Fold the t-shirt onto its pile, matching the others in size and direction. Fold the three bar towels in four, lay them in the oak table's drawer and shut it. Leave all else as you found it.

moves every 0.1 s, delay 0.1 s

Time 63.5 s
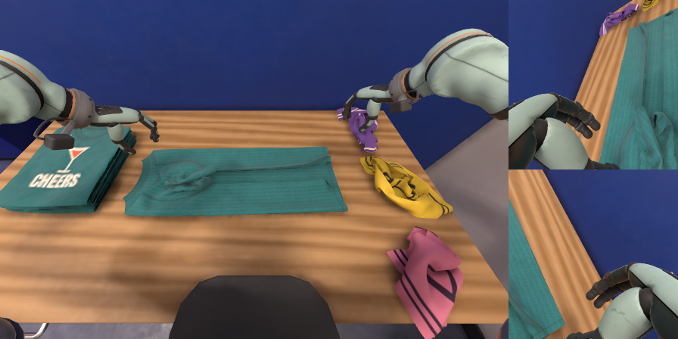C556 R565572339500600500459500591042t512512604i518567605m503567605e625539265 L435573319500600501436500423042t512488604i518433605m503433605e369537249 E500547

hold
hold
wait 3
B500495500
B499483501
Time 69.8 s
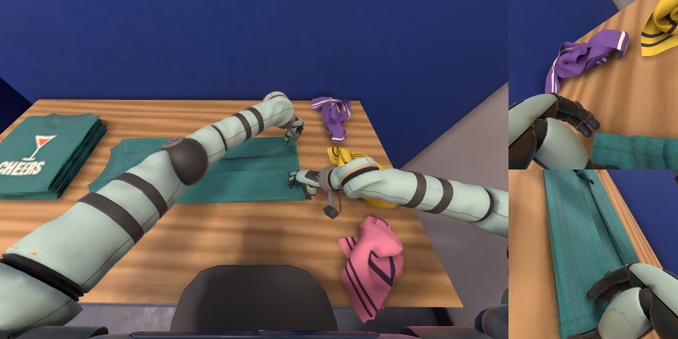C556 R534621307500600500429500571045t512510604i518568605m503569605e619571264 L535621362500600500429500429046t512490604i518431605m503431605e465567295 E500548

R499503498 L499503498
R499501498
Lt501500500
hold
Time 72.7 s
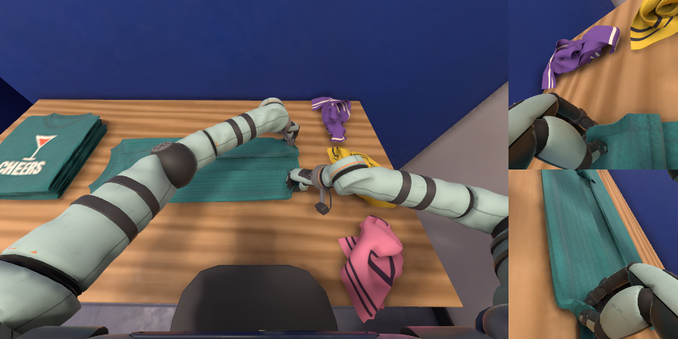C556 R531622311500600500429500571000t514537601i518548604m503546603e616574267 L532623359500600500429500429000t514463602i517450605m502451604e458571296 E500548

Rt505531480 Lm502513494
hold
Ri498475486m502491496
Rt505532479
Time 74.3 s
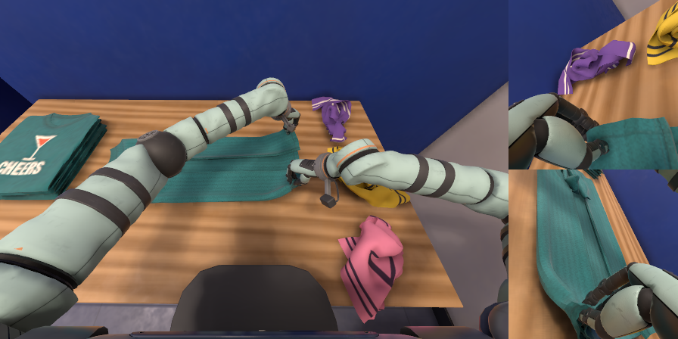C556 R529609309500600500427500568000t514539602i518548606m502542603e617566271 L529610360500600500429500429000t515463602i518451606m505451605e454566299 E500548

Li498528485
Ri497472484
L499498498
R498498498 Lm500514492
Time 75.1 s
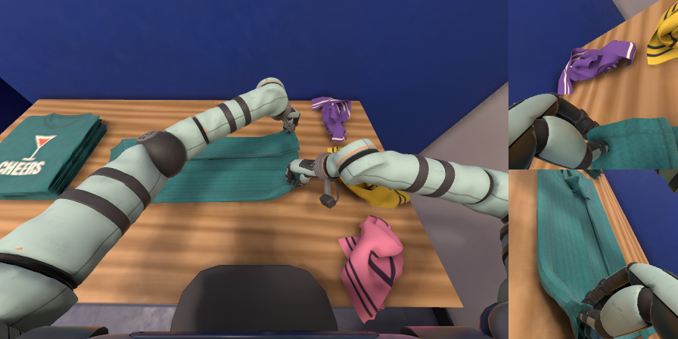C556 R529609309500600500427500568000t515539602i519548606m504543603e616566271 L529610360500600500429500429000t515463602i518451606m508452605e454566299 E500548

R499497499 L499497499
R497490498501499501500 L497490499501500499500
R495483497502498502500 L495483499502500499500
R494478496502497502500 L492478500502500498500
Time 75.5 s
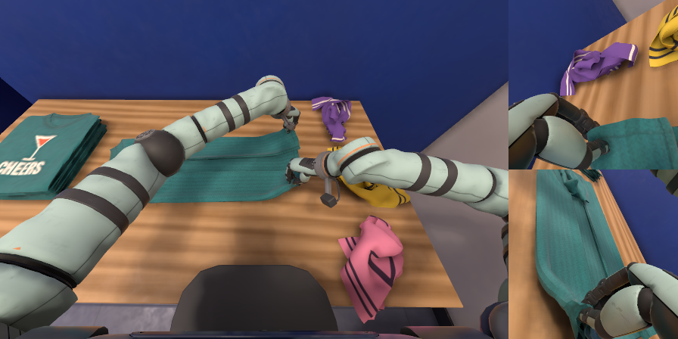C556 R528606309498600501426498567000t515539602i519548606m504543603e617564272 L529606360501600501429502429000t515463602i518451606m508452605e452565299 E500548

R492474496502497503500 L491474500503500497500
R490472496503497503500 L489472500503500497500
R489471496503497503500 L487471500503500497500
R487470496503496504500 L485470501503500497500
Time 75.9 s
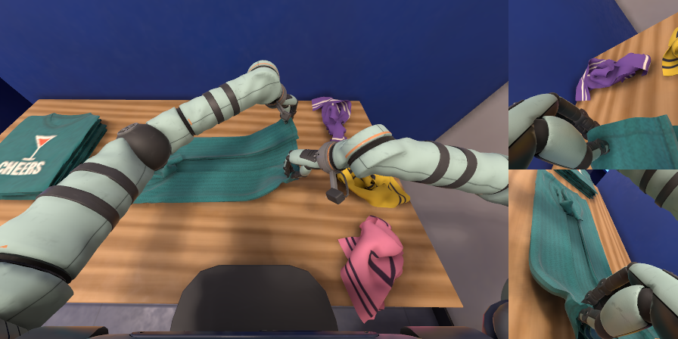C556 R524594307494600505423492564000t515539602i519548606m504543603e616559274 L524595361505600506430508429000t515463602i518451606m508452605e445562301 E500548

R485470496503496504500 L484469501503500496500e481489503
R483470496503496504500 L483469500504500496500
R481469496503496505500 L480469500504500496500
R479469497504495505500 L477470500504499495500
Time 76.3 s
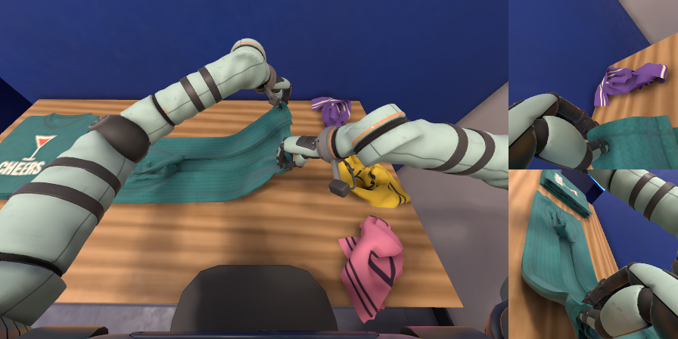C556 R517581306487599509420484558000t515539602i519548606m504543603e613554279 L517581362511599512430516430000t516463602i518451606m508452605e435558302 E500548

R477470497504495505500 L475470500504498495500
R474472498504495506500 L473471499504498496500
R473474498504495506500 L472473499505499496500
R473476498503495505500 L472477499504499496500
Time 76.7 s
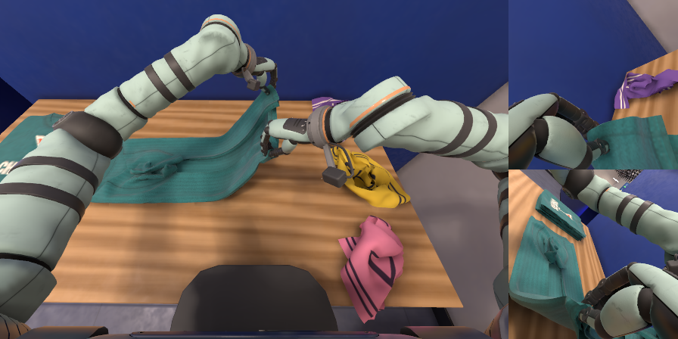C556 R506569306478597514418474551000t515539602i519548606m504543603e606551286 L506569362518597519434526430000t516463602i518451606m508452605e423555300 E500548

R473478498503495505500 L472479498503498496500
R474481498503496505500 L473480498503498497500
R475483498502496504500 L474483499503498498500
R476486498501496503500e478503513 L476486499503498498500
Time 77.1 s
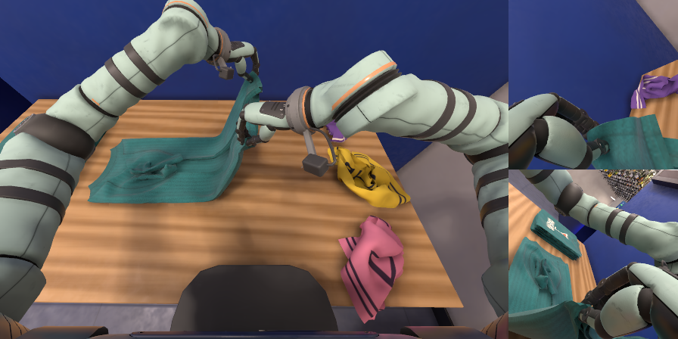C556 R494561306471595515416467544000t515539602i519548606m504543603e597549293 L494561362522595525437533429000t516463602i518451606m508452605e413554297 E500548

R477488498502497503500 L477487498503498498500
R480489498502497503500 L479489499502498498500
R483491498501497503500 L482492499501499498500
R490495499501499502500 L490495498
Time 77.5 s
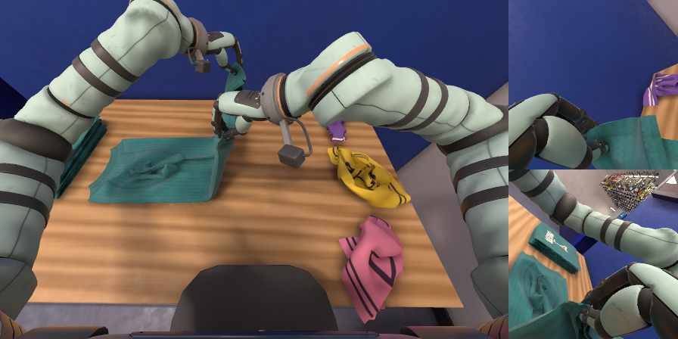C556 R485557305467593515416463540000t515539602i519548606m504543603e589549297 L485557362524593528440537429000t516463602i518451606m508452605e406554294 E500548

hold
L501498499
hold
hold
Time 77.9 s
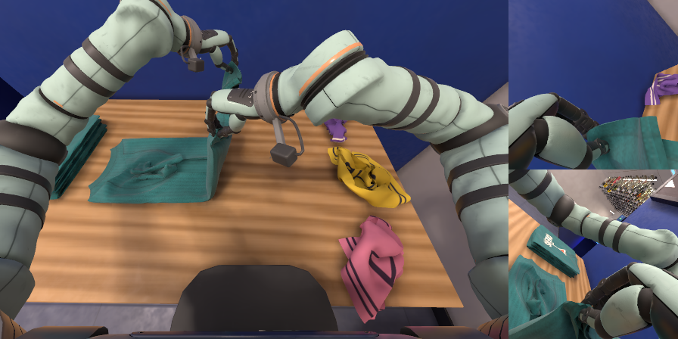C556 R484556305466593516416463539000t515539602i519548606m504543603e588549298 L484557362524593528440537429000t516463602i518451606m508452605e405553293 E500548

hold
R501498498 L501498499
hold
hold
hold
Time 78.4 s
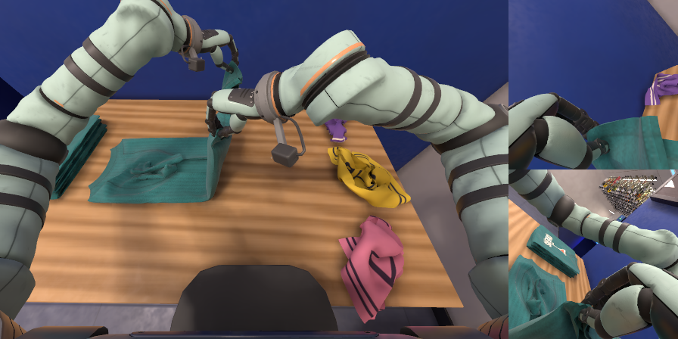C556 R484556305466593516416463539000t515539602i519548606m504543603e588549298 L485557362524593528440537429000t516463602i518451606m508452605e405553294 E500548

hold
hold
B500503500
B500512500
B500524500
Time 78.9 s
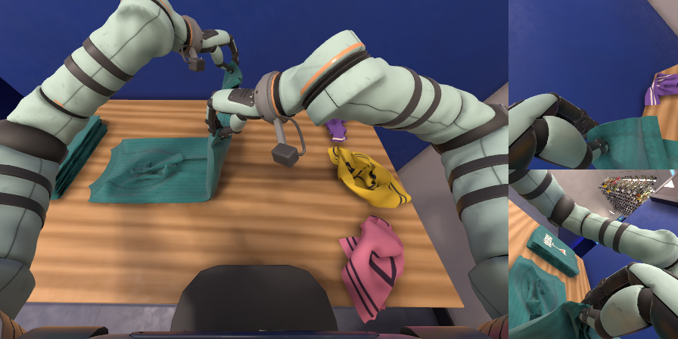C556 R484556305466593516416462539000t515539602i519548606m504543603e586549298 L484556362524593528440537429000t516463602i518451606m508452605e403553294 E500548

B499536500
B499547500
B499555500
R498499499 B499560500
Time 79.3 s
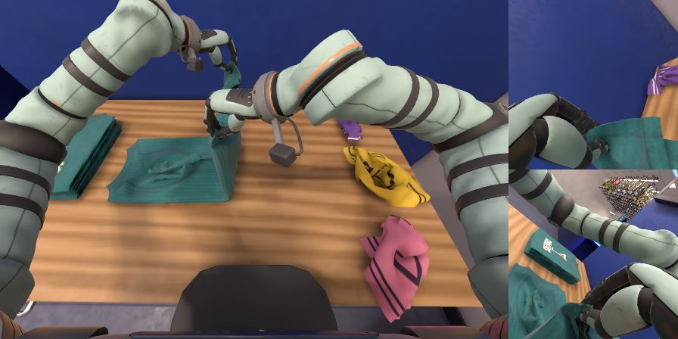C556 R484556305466593516416463539000t515539602i519548606m504543603e587549298 L484557362524593528440537429000t516463602i518451606m508452605e404553293 E500548

B499562500
L502498499501500500500 B499561500
B499558501
B499551501
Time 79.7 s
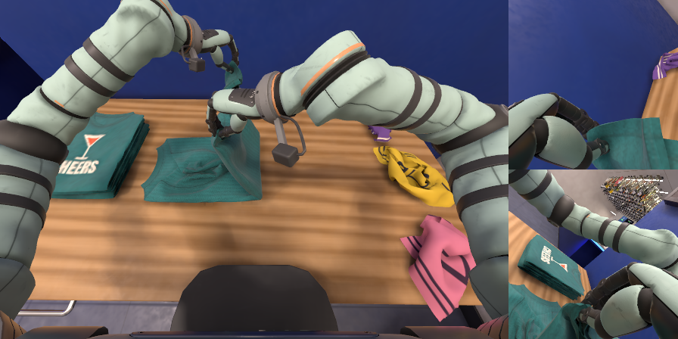C556 R485556305466593516416463539000t515539602i519548606m504543603e589549297 L485557362524593529440538429000t516463602i518451606m508452605e406554293 E500548

B499542500
B499531500
B500519500
hold
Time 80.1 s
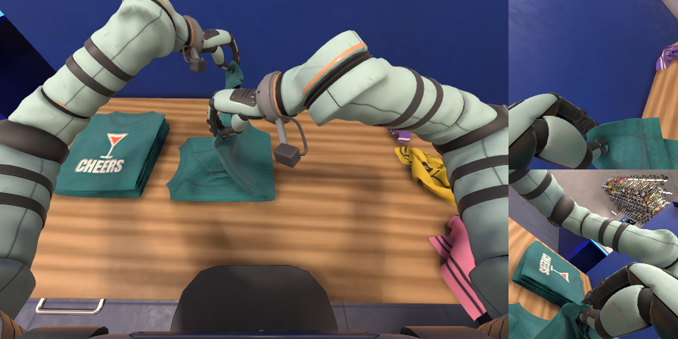C556 R486556306467593516416463539000t515539602i519548606m504543603e591549297 L486557362525593529440538429000t516463602i518451606m508452605e408553294 E500548

hold
hold
hold
hold
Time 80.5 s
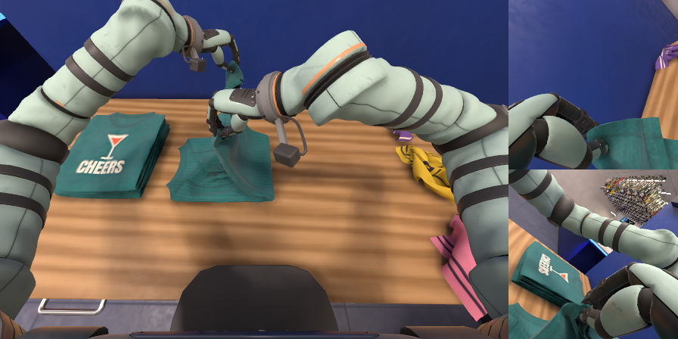C556 R484556305466593516416462539000t515539602i519548606m504543603e587549297 L485556362524593529440537429000t516463602i518451606m508452605e404554293 E500548

hold
hold
hold
hold
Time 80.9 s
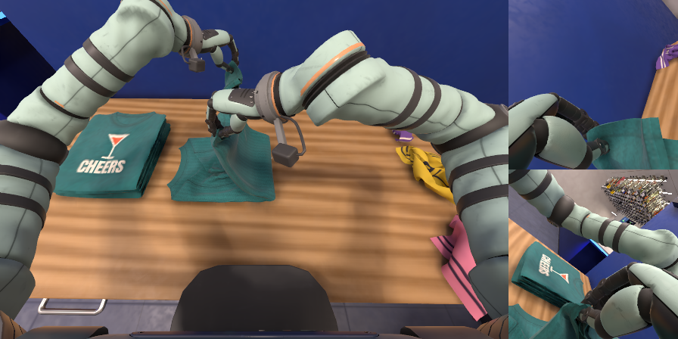C556 R485556305466593516416463539000t515539602i519548606m504543603e588549297 L485557362524593529440538429000t516463602i518451606m508452605e405554293 E500548

hold
hold
hold
R494503499500500499500 L494503499499499501500
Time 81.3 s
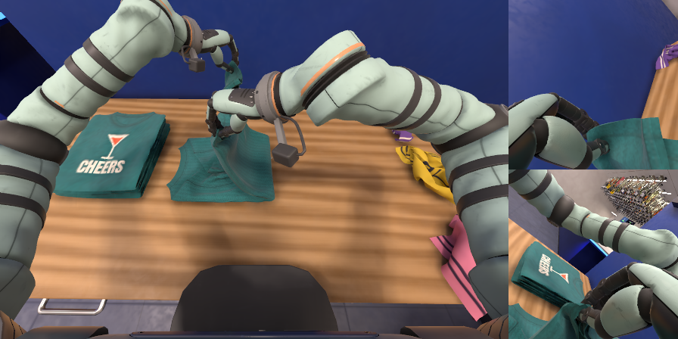C556 R485556305466593516416463539000t515539602i519548606m504543603e588549297 L485557362524593529440538429000t516463602i518451606m508452605e405554294 E500548

R488508499499500498500 L488508500498499502500
R484512500498500497500 L484511500498498502500
R482514500498499496500 L483513500497498502500
R480515500499499496500 L481515500496498503500
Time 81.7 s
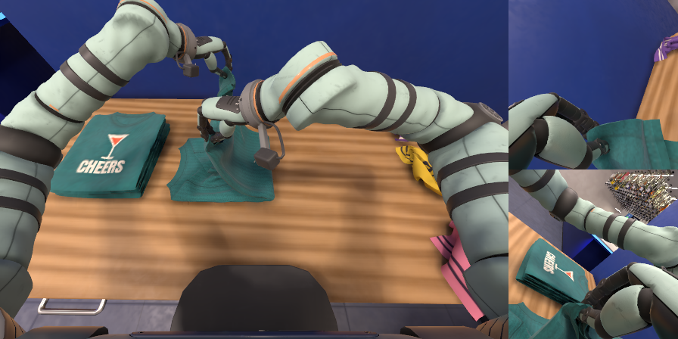C556 R478562306471595513414468540000t515539602i519548606m504543603e581550300 L478562363521594526441533427000t516463602i518451606m508452605e402555291 E500548

R480517500499500496500 L480517500496497503500
R479519499498500496500 L480518499496497503500
R479520499498499496500 L479520500496498504500
R478521499498499496500 L479521500496498504500
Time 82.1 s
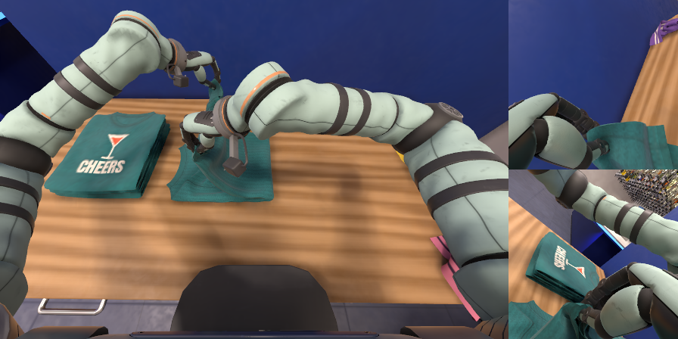C556 R469571306477597511412475540000t515539602i519548606m504543603e571553302 L469571363515597521442526423000t516463602i518451606m508452605e397557288 E500548

R478522499498500495500 L479523500496497504500
R479523499498500495500 L479523499495496503500
R479524499498500496500 L480524499495496503500
R480525498498500496500 L481525499496497503500
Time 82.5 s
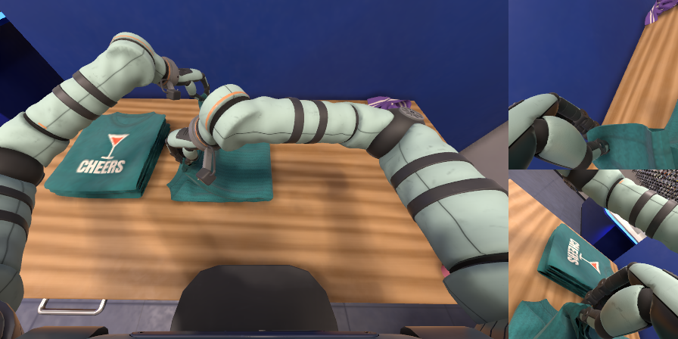C556 R459582306485599507410483540000t515539602i519548606m504543603e559556303 L459582363510599514445517418000t516463603i518451606m508452605e394560284 E500548

R481525498498500495500 L482525499496497503500
R481525498498500495500 L482525499495497504500
R482524498498500496500 L483524499495497504500
R484523498499500497500 L485523499496498503500
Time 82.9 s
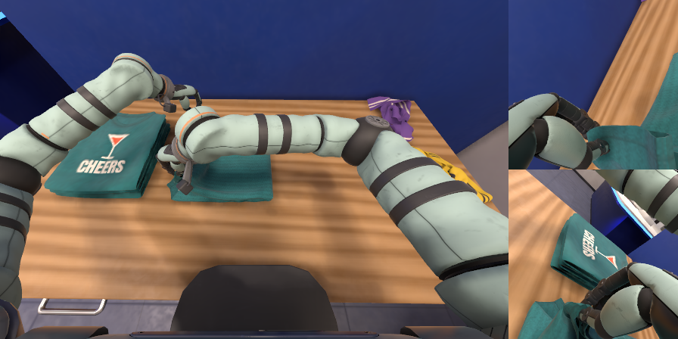C556 R451594306492600503409492541000t515539602i519548606m504543603e549560301 L451594363505600507448508415000t515463603i518451606m508452605e392563282 E500548

R485521498499500497500 L486521499497498502500
R486520498499500497500 L487520498497498502500
R488518498499500497500 L488518499497499503500
R490515499499500497500 L491516499497500502500
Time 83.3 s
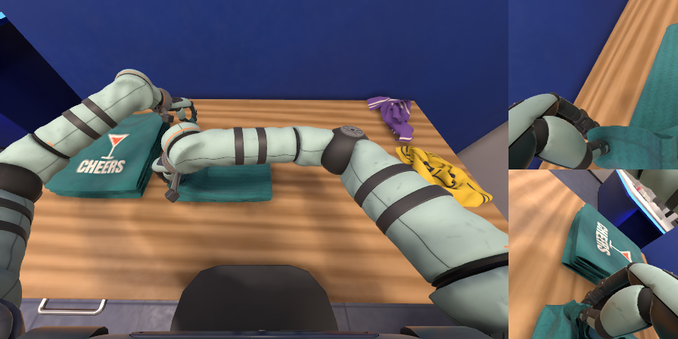C556 R444604305498600501409498541000t515539602i519548606m504543603e541563299 L444604363501600502450503413000t515463603i518451606m508452605e392565280 E500548

R492513499499500498500 L493513499498500502500
R496507498 L496506499
hold
L501498498500500500500
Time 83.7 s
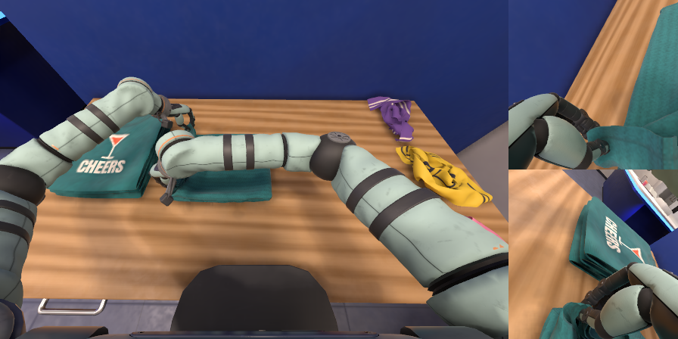C556 R442608305500600500409500541000t515539602i519548606m504543603e538565297 L442608362500600500450500413000t515463603i518451606m508452605e392567280 E500548

hold
L501498499
hold
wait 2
R499505499 L499504499500503500500
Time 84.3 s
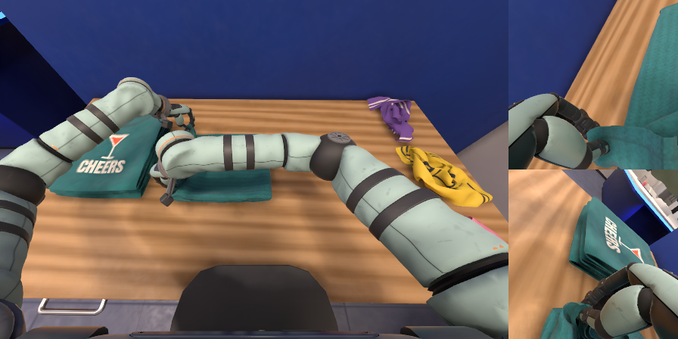C556 R442608305500600500409500541000t515539602i519548606m504543603e538565297 L442608362500600500450500414000t515463603i518451606m508452605e392567280 E500548

R497512499 L497511499500506500500
R496515499 L496515499500508500500
R497515499 L496515499500508500500
R498513499 L497512499500508500500
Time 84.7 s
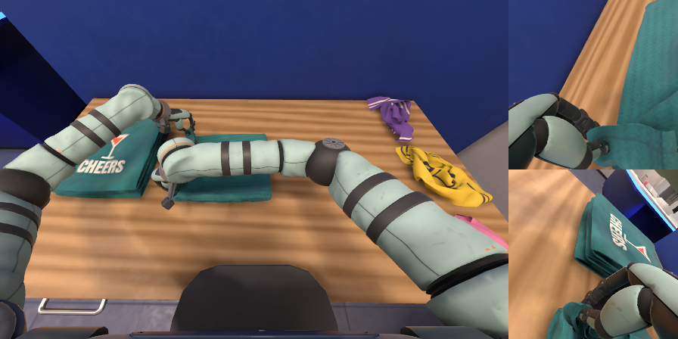C556 R440615305500600500409500541000t515539602i519548606m504543603e536569295 L440615362500600500441500420000t516463603i518451606m508452605e393570279 E500548

R498509499 L499509499500507500500
R500505499 L500504499
hold
hold
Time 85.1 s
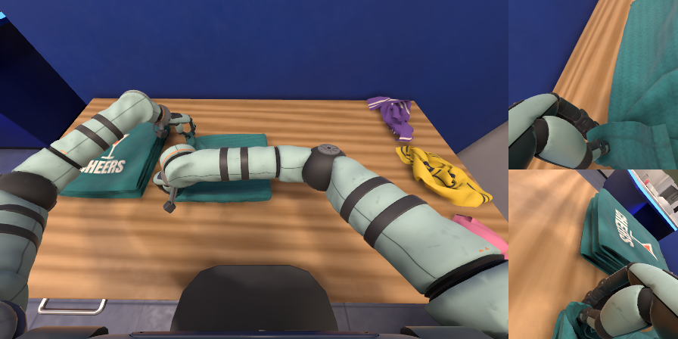C556 R439618305500600500409500541000t515539602i519548606m504543603e535570294 L439618363500600500436500423000t516463603i518451606m508452605e393572279 E500548

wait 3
R500499499t503529481i497474486m500492495 L499499499500502500500t503470481i498526486m496513493
R498499499t501516492i498484492m499497498 L498499499500504500500t500483492i498516493m496509496
R495500499t499495501i499499498m499507501 L496499499501505501500t498503500i499501498m497500498
R493500499t498491502i498501499m499505502 L493499499501505501500t498508502i501499500m499498500
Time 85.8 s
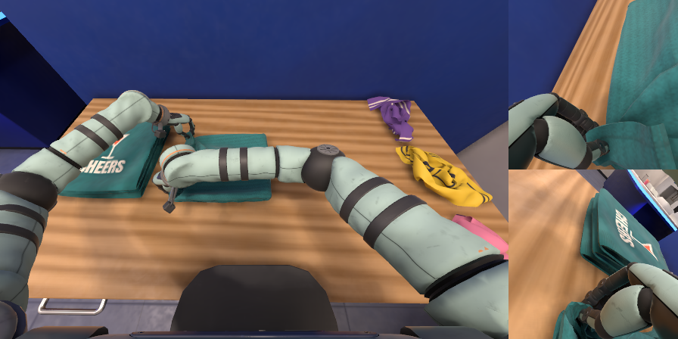C556 R438618305500600500409500541000t515539602i522547605m504544603e534570294 L439618363500600500433500426000t514464603i516451606m504452605e393572279 E500548

R491499498t497483503i495509500m500511502 L490500499500503500500t499515502i502493500m500491500
R490499499t499487503i497505501m500506502e487493497 L489500499500502500500t499510502i502496501m499495501
R488499498t500488501i499508500m500508500e485487498 L487499499t500511500i501492500m500492500
R487498498i500506500m500505500e483485498 L486497499t500505500i500495500
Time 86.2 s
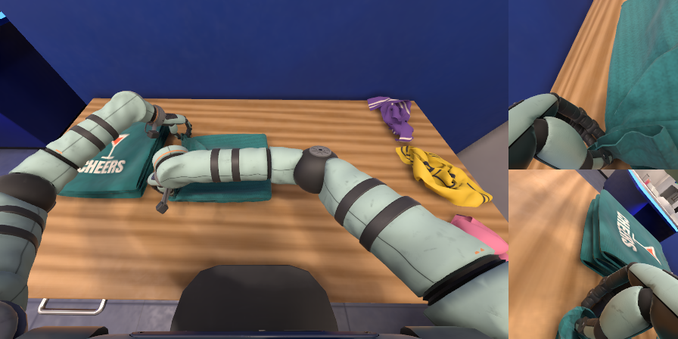C556 R434619305500600500409500540016t512525605i517553605m503554606e528567293 L434619363500600500429500429017t513476605i518446606m503446605e392572278 E500548

R486496498i500504500e482485497 L486497498
R487494498t500500499i500501500m500501500e483484496 L486496498m500499500
R491488498t500497500i500503500m500503500e487480499 L488490499t500502500i500497500m500497500
R495480499500501500500t500498500i500502500m500502500e492476502 L491482499i500498500m500498500
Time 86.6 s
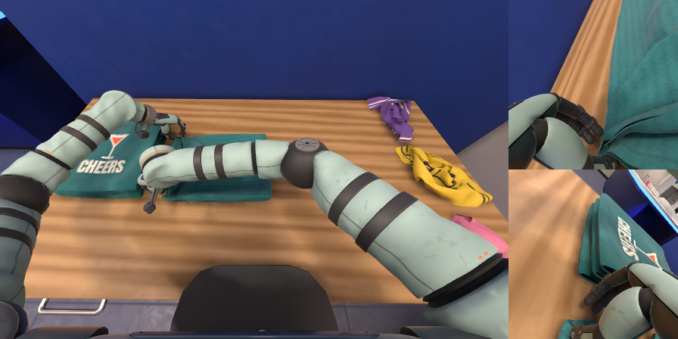C556 R428617305500600500409500540024t513521604i517558605m503558605e522559292 L427617362500600500429500429025t513480605i518442606m503442605e390570277 E500548

R501472499500503500500t500494500i500506500m500506500e497469505 L496474499t500505500i500495500m500495500
R508465499500506500500t500498500i500502500m500502500e502459507 L503467499t500502500i500498500m500498500
R519462499500509500500t500494500i500506500m500506500e511454509 L513462499t500506500i500494500m500494500
R526465498500510500500e518465510 L520465498m500496500
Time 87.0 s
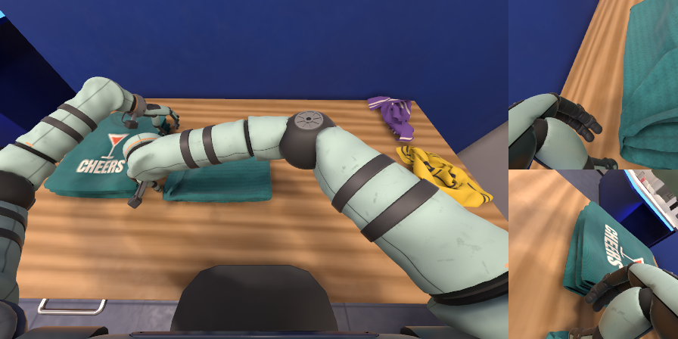C556 R429605305500600500412500547033t512517604i517562605m503562605e524542295 L427606362500600500429500429032t512483605i518438606m503438605e389564278 E500548

R518478498e517501508 L515477499
R507492499e510535504
Re504548499
Re500550494 L500499499
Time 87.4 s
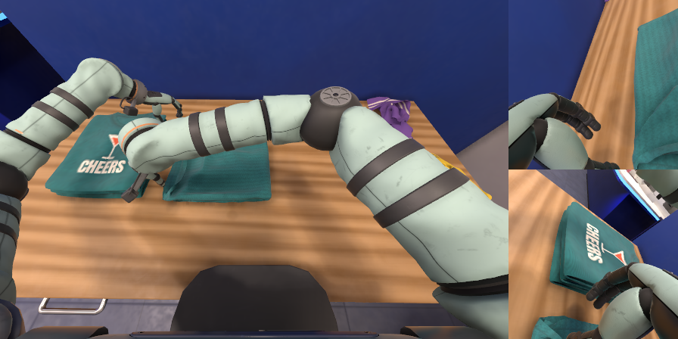C556 R434597305500600500415500553041t512513604i518566605m503566605e529550297 L431598363500600500429500429040t512487605i518434606m503434605e389562279 E500548

Re497550488
R504498498500501500500t500498500i500502500m500502500e496545486 L504496498t500502500i500499500m500498500
R519489498501506500500t500497500i500503500m500503500e511517499 L519486498t500503500i500498500m500497500
R537481497501511500500e527495513 L536477499
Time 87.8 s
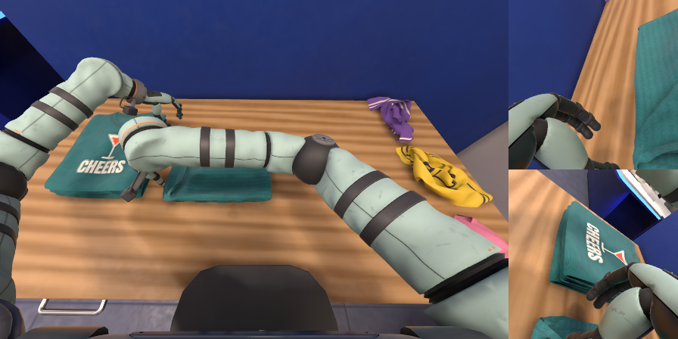C556 R436597305500600499416500554042t512512605i518567605m503567605e531566294 L433597362500600500429500429042t512488605i518434606m503433605e390561280 E500548

R546483495500511500500i500501500 L536481500i500498500
R548492494500508500500 L528490500
R547496494500507499500 L522495500
R546497494499507499500 L520496500
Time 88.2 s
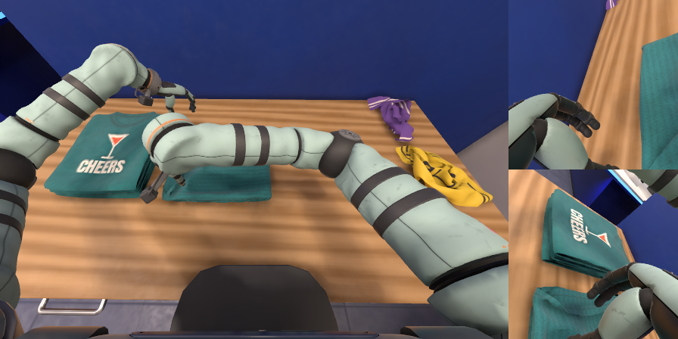C556 R455591303499600501425498566046t512510605i518569605m503569605e547565299 L446591363499600500429500429046t512490605i518432606m503431605e394558285 E500548

R546498494499507499500 L520498500
R547498495499507499500 L520498500
R548498495499506499500 L521497500
R547499495499506499500 L521498501
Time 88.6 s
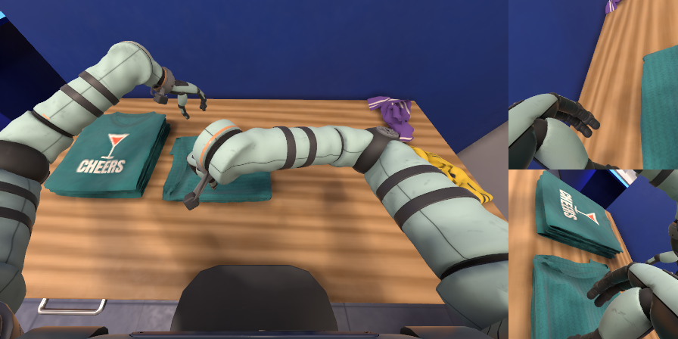C556 R475591301499600500432499573046t512510605i518568605m503569605e565564300 L455591363500600500429500429046t512490605i518431606m503431605e398559288 E500548

R547500495500508499500e540498494 L521498501
R547500495500509499500e539503490 L520498501
R547501495499509498500e539504487 L521499500
R545501496499509499500e540500486 L520500500
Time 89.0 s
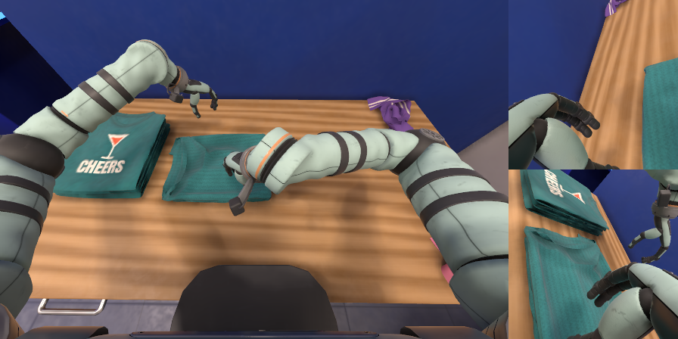C556 R495591300499600501441499581046t512510605i518568605m503569605e583565296 L463591364500600500429500429046t512490605i518431606m503431605e404559291 E500548

R538501496499508499500e534498486 L516501501
R529501497499506499500 L513501501
R523501497500505499500e520508487 L510500500
R520501496500504499500e498561474 L509500499
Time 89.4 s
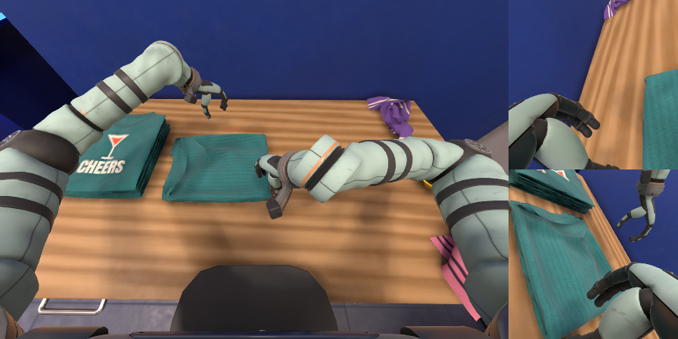C556 R510592299499600500450499587046t512510605i518568605m503569605e595566291 L470592365500600500429500429046t512490605i518431606m503431605e407559294 E500548

R516500496499503498500e468600460 L508499500
R515500501499503499500e441601448 L507500500
R509499502501503500500e455560463 L505500499
R502500500e483518487 L505500499
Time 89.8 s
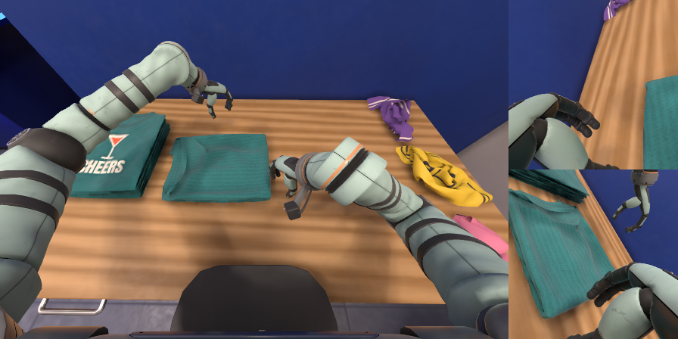C556 R518592298499600498454501589046t512510605i518568605m503569605e579602273 L473592366500600500429500429046t512490605i518431606m503431605e409560295 E500548

Re496502498 L506500500
L506500500
L506500499
R500498499
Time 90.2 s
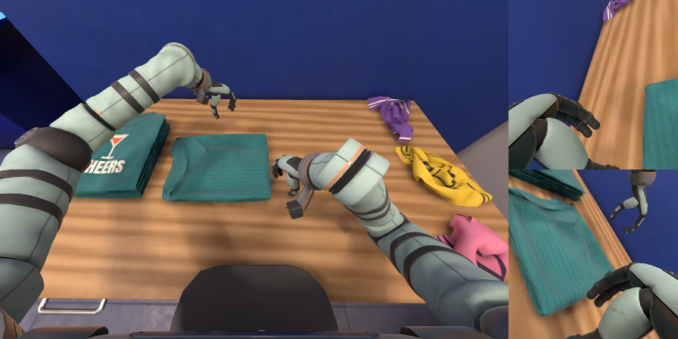C556 R518592299500600500455500589046t512510605i518568605m503569605e578602273 L476593366500600500429500429046t512490605i518431606m503431605e411560295 E500548

L501498499
hold
hold
hold
B498503494
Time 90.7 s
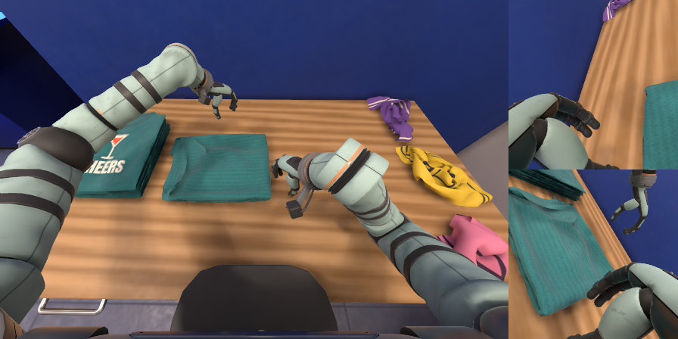C556 R518592299500600500455500589046t512510605i518568605m503569605e579602273 L476593366500600500429500429046t512490605i518431606m503431605e412560296 E500548

B495508483
B492513470
B489518458
B486523447
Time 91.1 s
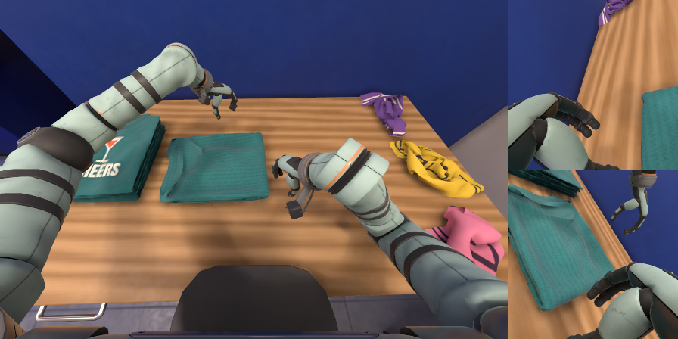C556 R518592299500600500455500589046t512510605i518568605m503569605e578602270 L476593366500600500429500429046t512490605i518431606m503431605e412560296 E500548

B484526439
B483529432
B482531428
B481533426
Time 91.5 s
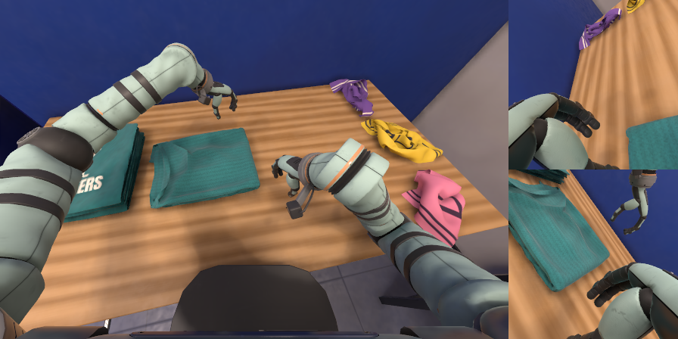C556 R518592299500600500455500589046t512510605i518568605m503569605e578602270 L476593366500600500429500429046t512490605i518431606m503431605e412560297 E500548

B482532427
B483531430
B484528436
B485524444
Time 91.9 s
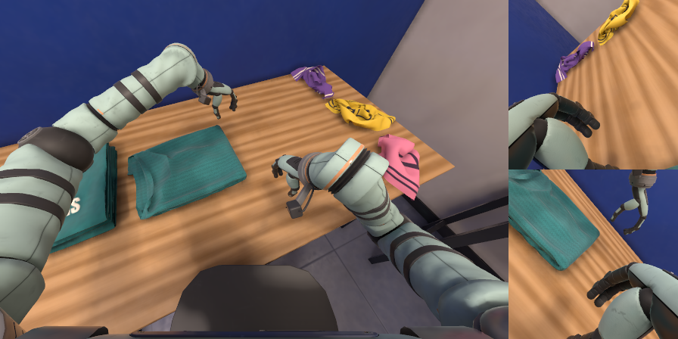C556 R518592299500600500455500589046t512510605i518568605m503569605e579602270 L476593366500600500429500429046t512490605i518431606m503431605e413560297 E500548

B488520454
B491515465
B494510477
B497504490
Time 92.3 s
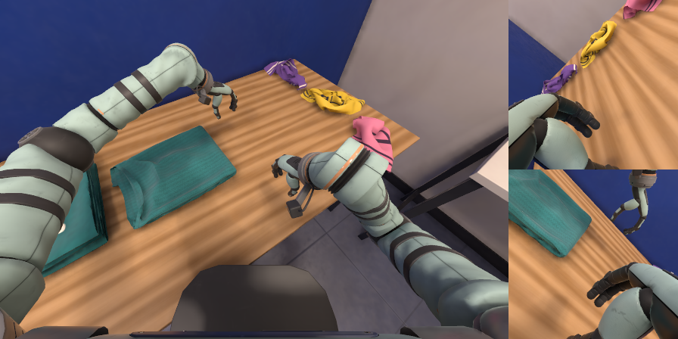C556 R518592299500600500455500589046t512510605i518568605m503569605e579603273 L476593366500600500429500429046t512490605i518431606m503431605e413560296 E500548

hold
hold
hold
hold
